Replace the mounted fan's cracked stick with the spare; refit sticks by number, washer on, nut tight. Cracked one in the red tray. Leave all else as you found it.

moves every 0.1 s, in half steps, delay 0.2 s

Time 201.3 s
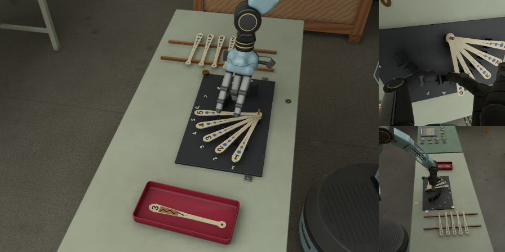C545 R533729519493599485459483410019t500477658i530625657m500520660r470624657e613574534

R512496583502536498500
R510498585500538500500
R512498589502538500500
R514500591502536500500
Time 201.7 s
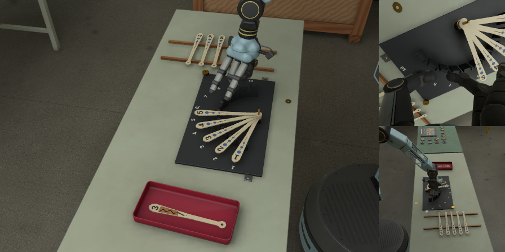C545 R535727535490599488436484425019t500477658i530625657m500520660r470625657e617573536

R512504589502536500500
R512508589500538498500
R512508587500538498500
R512510585502536500500
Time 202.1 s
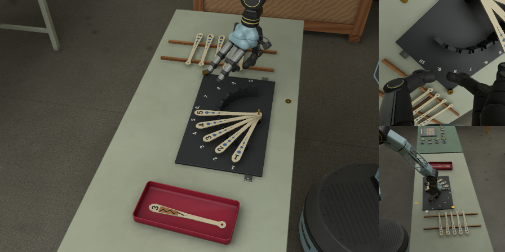C545 R538727554487599491418484445019t500477658i530625657m500520660r470625657e619573539

R512514581502536500500
R510518577502536500500
R509520572502536498500
R511522565502538498500
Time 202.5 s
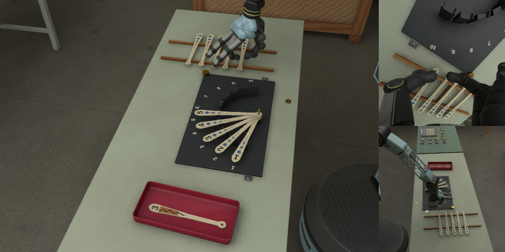C545 R540729571486599495406485470019t500477658i530625657m500520660r470625657e619575544

R509524557502538500500
R506526548502536500500
R506528540502534500500
R505530528500526500500
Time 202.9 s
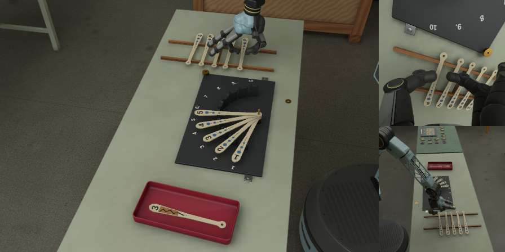C545 R542734586485599499401485496019t500477658i530625657m500520660r470625657e615578547

R503528520502520500500
R501526512502512500500
R500520506500506500500
R502514504500502500500
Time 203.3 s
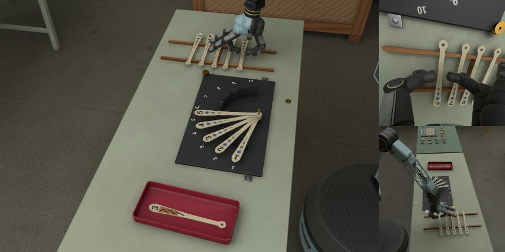C545 R543740593486599502402486517019t500477658i530625657m500520660r470625657e611582549

R502508502
R500504498
hold
hold
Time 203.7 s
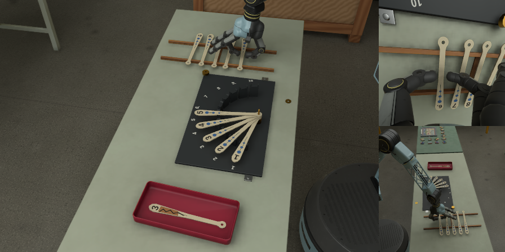C545 R543743594486599502403486520019t500477658i530625657m500520660r470625657e609584550

hold
hold
R498510500t500504500m500497500
R496518500t500505500m500495500
Rt500505500m500495500
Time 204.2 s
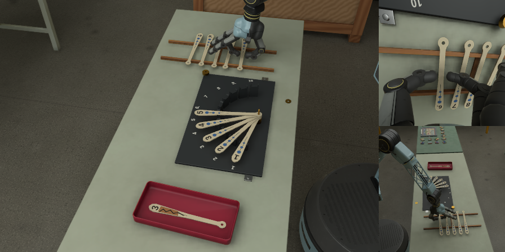C545 R543744593486599503403486519019t500477658i530625657m500520660r470625657e609584550

Rt500504500m500495500
Rt500504500m500495500
R500502500m500495500
Rt500499500m500499500
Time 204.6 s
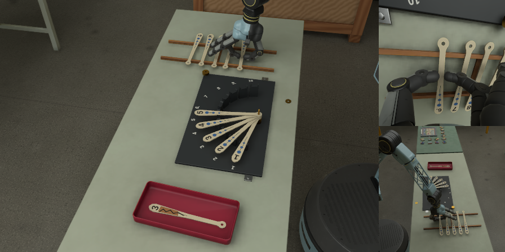C545 R543746593486599503403486519008t500483658i530625657m500514660r470625657e607586551

R500498500t500501499i500498501m500497498r500498501
R500490500t500502498i500493506m500494496r500494505
R500480500t500503498i500492506m500493496r500493506
R500474500t500504498i500492506r500492506
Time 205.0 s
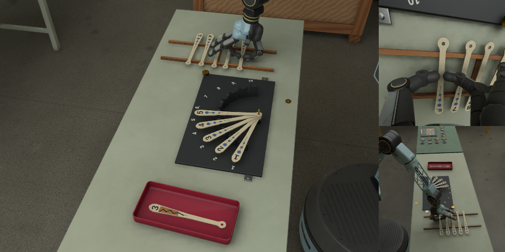C545 R543746593486599503403486519006t500484658i530623658m500512660r470623658e607586551

R500474500i500492506m500493496r500492506
R500484500i500492505r500492506
R500494500i500492505r500492505
Ri500492505r500492505
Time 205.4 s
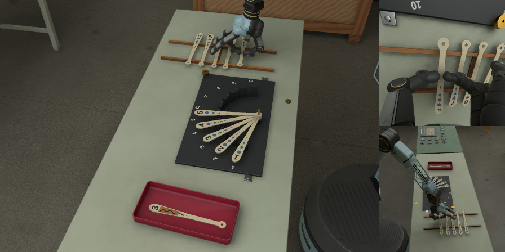C545 R543741594486599503403486519005t500484658i530613666m500512660r470614666e609583549

Ri500492504r500492505
R500498500i500492504r500492505
R500488496500498500500i500493504r500492504
R498474490500492500500
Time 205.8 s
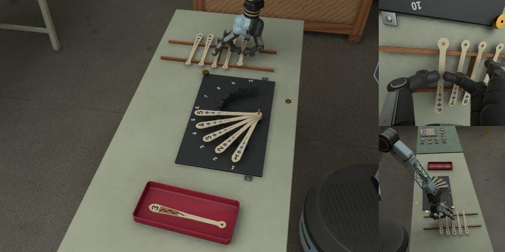C545 R543740594486599503403486519005t500484658i530603672m500512660r470604672e610583549

R497462476500482500500i500496503
R496456464500472500500i500496502m500492496r500497501
R494458450500464500500
R493462438500462500500
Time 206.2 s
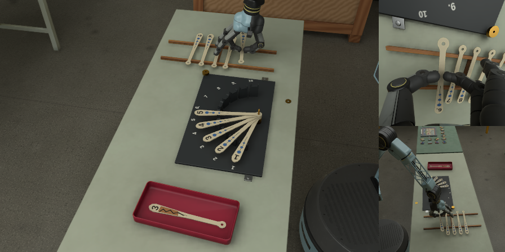C545 R542735590486599501402486511005t500484658i530597675m500512660r470597675e612580547

R490470425500462500500
R490474415498462500500
R488478407498462502500
R489480401498462502500
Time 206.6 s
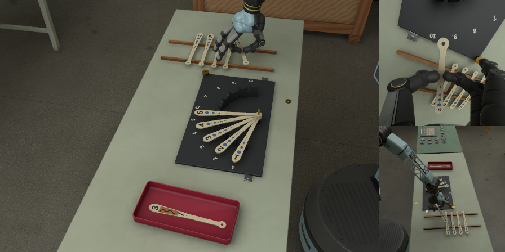C545 R540727576486599498403485483005t500484658i530594676m500512661r470595676e618575542

R485484397498460500500
R487490395498460500500
R487494395498462500500
R487496395498462500500
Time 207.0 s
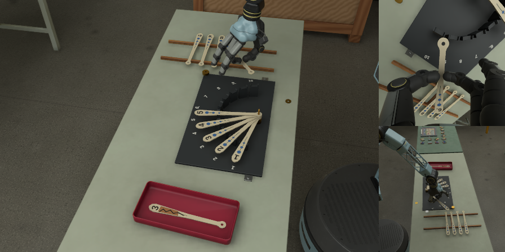C545 R538724555486599493411485456005t500484658i530594676m500512661r470595676e621571537

R487500397498462500500
R487502403498462502500
R488506411498462502500
R490508417498462500500
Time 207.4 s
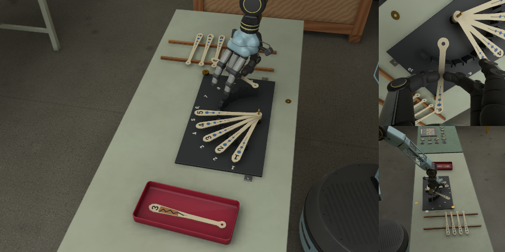C545 R535723533489599489427485433005t500484658i530594676m500512661r470595676e620570532

R491512430498462500500
R493514442498464502500
R494516456498470502500
R496516468500474500500
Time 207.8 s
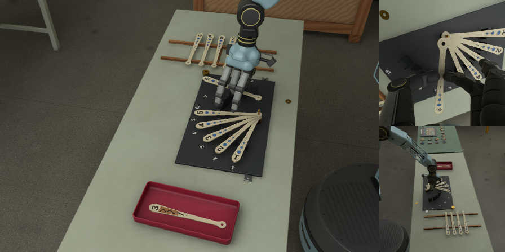C545 R533725517492599486449484416005t500484658i530594676m500512661r470595676e616572530

R497518480500484500500
R499518488498492500500
R500514496498496500500
R500508500
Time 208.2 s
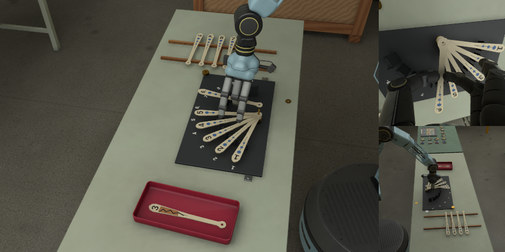C545 R532729511494599485463484409005t500484658i530594676m500512661r470595676e612574530

R502504500
hold
hold
R500500500
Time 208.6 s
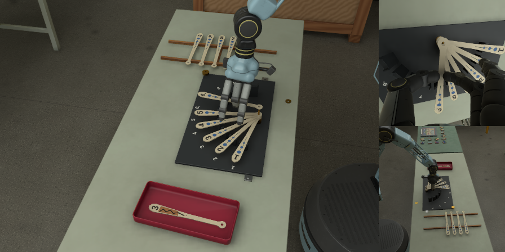C545 R532731510494599484464483408005t500484658i530594676m500512661r470595676e610576531

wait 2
R500502498
R500506496
R500508498
R500508500
R502506500
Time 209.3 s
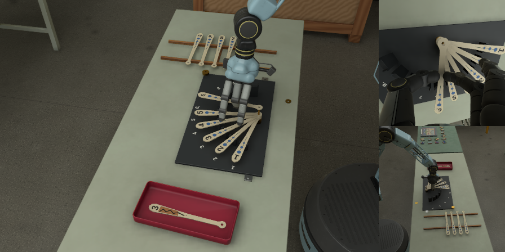C545 R532731510494599484464483408005t500484658i530594676m500512661r470595676e610576531

R500504500m500492495
R500502500
hold
hold
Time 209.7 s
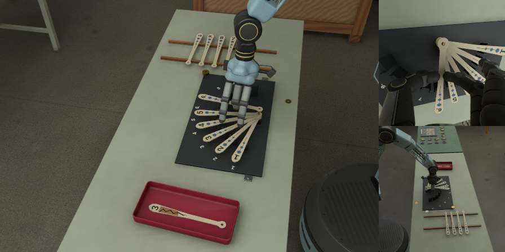C545 R532733510494599484464483408005t500484658i530594676m500512661r470595676e609577532

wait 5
R500498500
R500500500
R500504500
R500506500
R500508500
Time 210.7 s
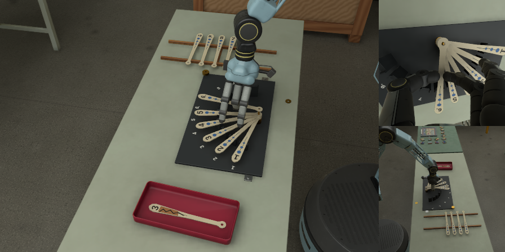C545 R532733510494599484464483408005t500484658i530594676m500512661r470595676e609577532

R502512500
R502516500
R500514500
R500510500
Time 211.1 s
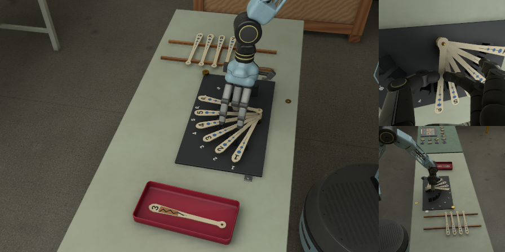C545 R532735510494599484464483408005t500484658i530594676m500512661r470595676e608577532

R500506502
R500504502t500503499m500491494
R500502500
hold
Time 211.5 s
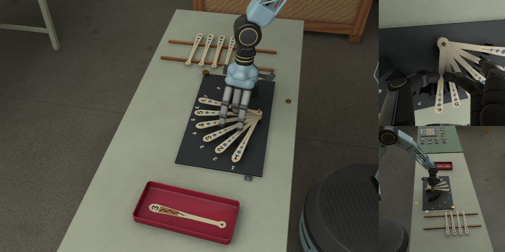C545 R532737510494599484464483408005t500484658i530594676m500512661r470595676e606579532

hold
hold
hold
R500502500t500502499m500496497
Rt500501500m500499500
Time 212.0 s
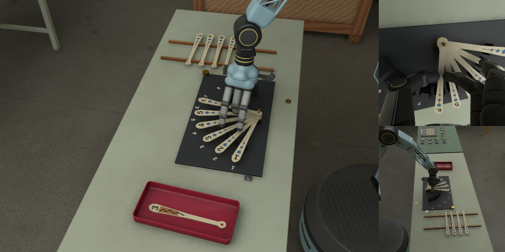C545 R532737510494599484464483408005t500483658i530594676m500512660r470595676e606579532

Rt500499500m500501500
hold
R500500502t500498500m500502500
Rt500497500i500507497m500504500r500507497
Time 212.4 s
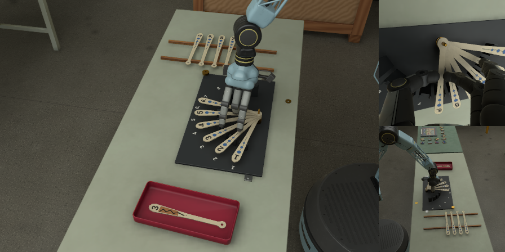C545 R532738510494599484464483408006t500483658i530594676m500512660r470595676e606579532

R502500502t500494500i500519490m500507500r500518490
R502498500t500496500i500520489r500520488
R500486502i500516489r500518488
R500474504500502500500t500499499i500511492r500513491
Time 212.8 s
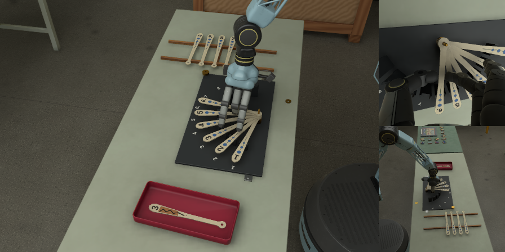C545 R533738510494599484464483408015t500479659i530607670m500518660r470606670e606579533

R499468516500512500500i500505496r500509493
R501468528502524500500
R498472544502532500500i500505496
R499476554500536500500i500505495r500501499
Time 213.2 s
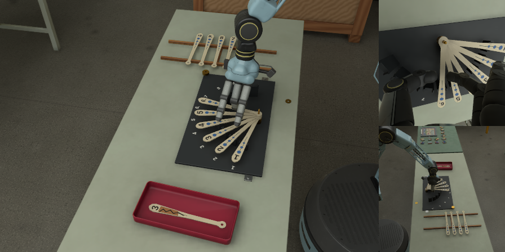C545 R532733513493599485459483411019t500478658i530619662m500520660r470623659e609577532

R499482568500538500500r500501499
R498486578500538498500i500505496
R498488586502538498500
R498492594502538500500i500504496
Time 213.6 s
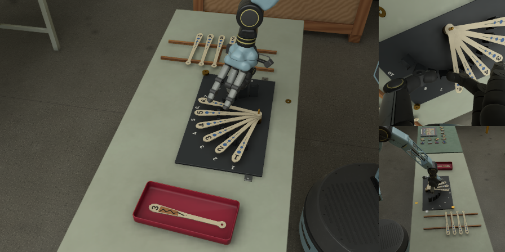C545 R532728525489599487437483425019t500478657i530620661m500520660r470624657e614573531

R497496600502538500500i500501499
R497498602502538500500
R497502604502538498500
R497506606500538498500
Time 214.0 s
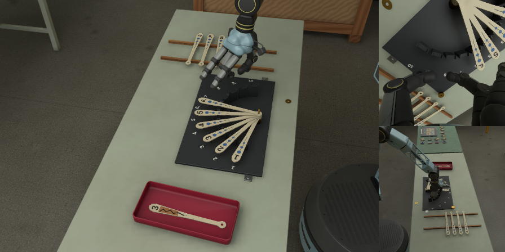C545 R532726545487599491418484445019t500478657i530625657m500520660r470625657e616573535

R497510604500536500500
R497514602502536500500
R499516596502538500500
R498520592502538500500
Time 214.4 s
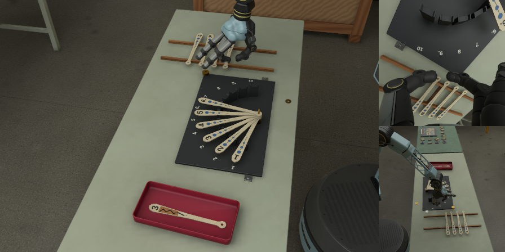C545 R531728567486599494406485470019t500478657i530625657m500520660r470625657e615576541

R498524584502538500500
R498528574502538498500
R497532560502536498500
R498532548502534500500
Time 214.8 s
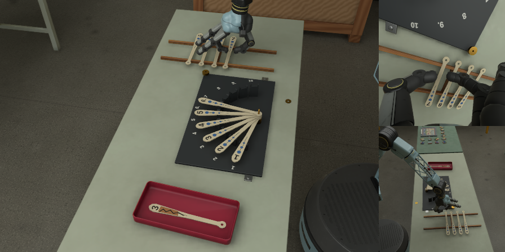C545 R531732586485599499401485497019t500478657i530625657m500520660r470625657e610581546

R500534534502526500500
R499530522502518500500
R499528514502512500500
R502522508
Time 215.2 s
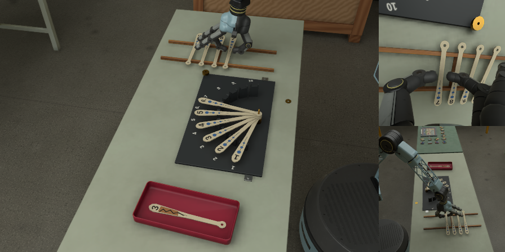C545 R530739596486599502403486519019t500478657i530625657m500520660r470625657e604587548

R502516502500502500500
R500510500
hold
hold
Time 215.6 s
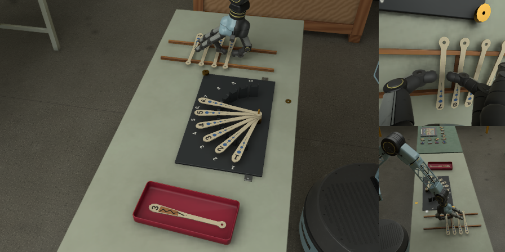C545 R530743597487599503404486523019t500478657i530625657m500520660r470625657e602590549

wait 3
R496508500t500503501m500496500
R494516500t500505501m500495500
R494514500t500505500m500495500
Rt500504500m500495500
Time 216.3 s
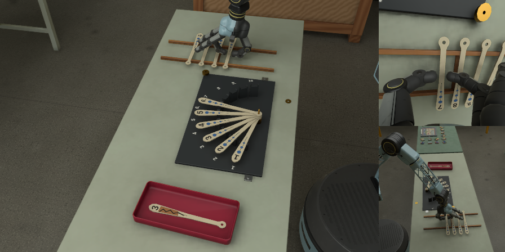C545 R530744597486599503404486523018t500478658i530625657m500519660r470625657e601590550

Rt500504500m500495500
Rm500495500
Rt500501500m500498500
Rt500501498i500499501m500497497r500499501
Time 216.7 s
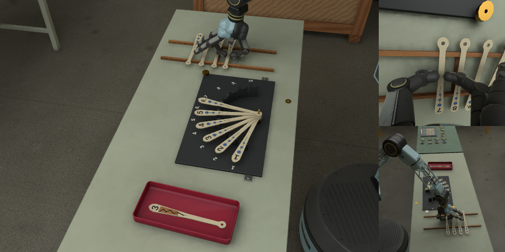C545 R529746597486599503404486523006t500483658i530625657m500513660r470625657e600591550

R500492500t500502498i500494505m500494496r500495505
R500480500t500503497i500493506m500493495r500493506
R500472500t500504498i500492506m500492496r500492507
R500474500i500492506r500491507
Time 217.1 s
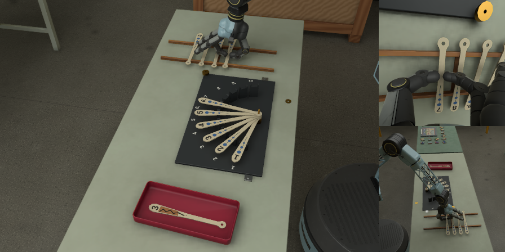C545 R529745597486599503404486523005t500483658i530621660m500512660r470622659e600591550

R500484500i500492506r500493505
Ri500492505r500494504
Ri500492505
Ri500492505r500496503
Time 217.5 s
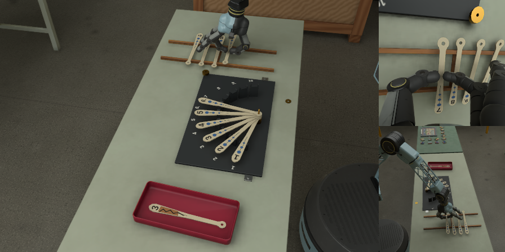C545 R529740597486599503404486523005t500484658i530612667m500512661r470611668e602589549

R500498498i500492505r500495503
R500488496500496500500i500492504r500496502
R500474490500492500500r500499500
R503460474500484500500i500496502r500498501
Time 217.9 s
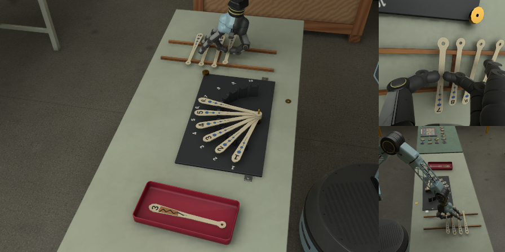C545 R529740597486599503404486523005t500484658i530602673m500512661r470605672e602589549

R504452458500474502500i500496502r500496502
R505452436500466502500
R506458420500462500500r500496502
R507466404500462500500
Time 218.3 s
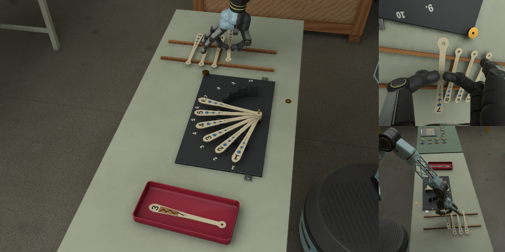C545 R530732590485599501401485509005t500484658i530596676m500512661r470602673e607583546

R507472396500464500500r500497501
R507478392498466500500
R505484388498466500500m500492495r500497501
R505488388498466500500
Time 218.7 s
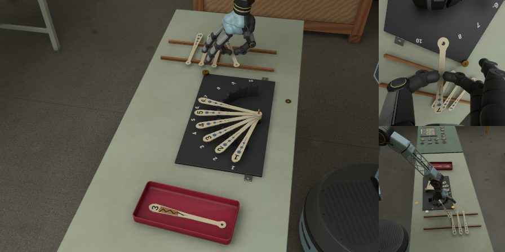C545 R531725570485599498403485482005t500484658i530595677m500512661r470598675e614576539

R509492390498466500500
R509496390498466500500
R507502390498466500500
R505504394498466500500
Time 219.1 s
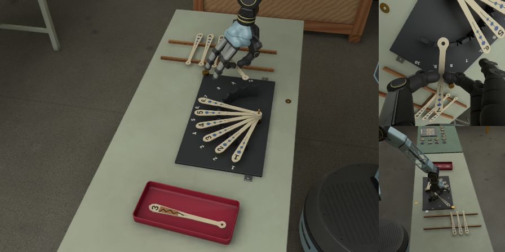C545 R533723546486599494411484458005t500484658i530595677m500512661r470596676e618571532

R507508402498464500500
R506512418498466502500
R505516434498468500500
R502516452498472500500
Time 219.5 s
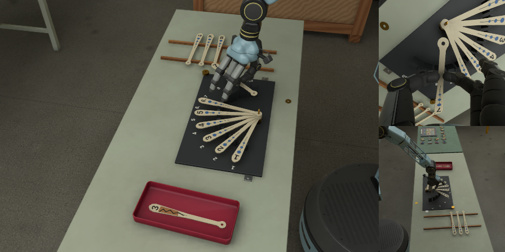C545 R534724525488599490424484437005t500484658i530595677m500512661r470596676e618570527

R500516466498478500500
R501518480498486500500
R501518488498492500500
R500516496
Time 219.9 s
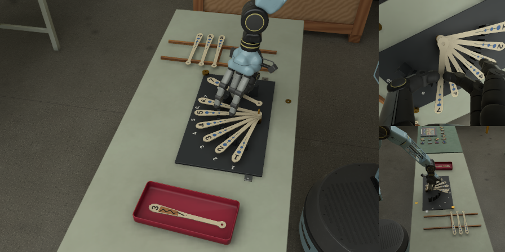C545 R535728515490599487437484424005t500484658i530595677m500512661r470596676e615571527

R502510500
hold
R500500500
hold
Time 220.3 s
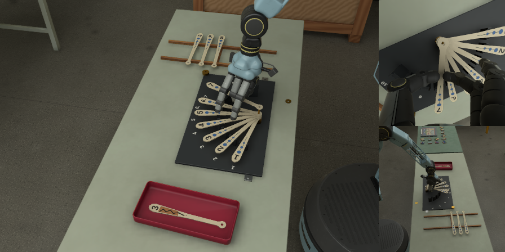C545 R535731514490599486439483422005t500484658i530595677m500512661r470596676e613573528

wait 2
R500502500
R500506500
R500508500
R500508500
R500506500
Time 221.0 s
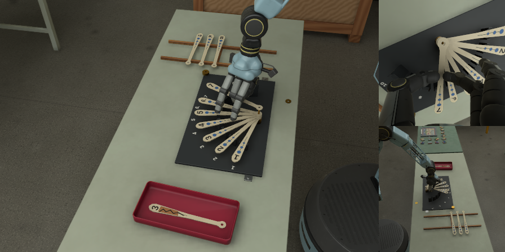C545 R535731514490599486439483423005t500484658i530595677m500512661r470596676e612573528

R500506500
hold
hold
hold
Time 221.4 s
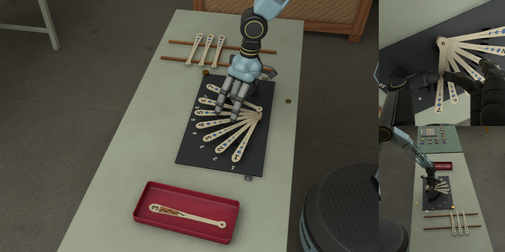C545 R535733514490599486439483423005t500484658i530595677m500512661r470596676e611574528

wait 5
R502498500t500503499m500491494r500498501
R502500500
R502504500
R500506500
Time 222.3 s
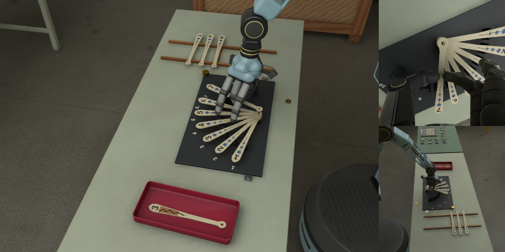C545 R535733514490599486439483423005t500483658i530595677m500512660r470595676e612574528

R500508500
R500512500
R500516500
R500514500
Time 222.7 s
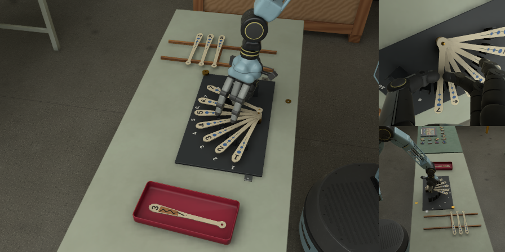C545 R535734514490599486439483423005t500483658i530595677m500512660r470594676e611574529

R500508500502500502500
hold
hold
R502500500
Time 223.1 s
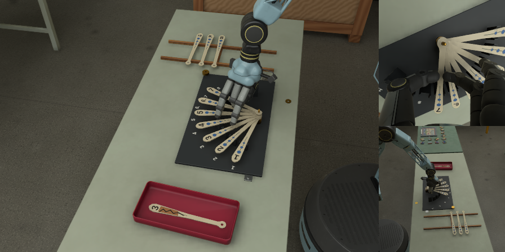C545 R535737514489599487439483423005t500483658i530595677m500512660r470594676e609576529

hold
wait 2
R500502500t500502499m500496498
Rt500499500m500499500
Rm500501500
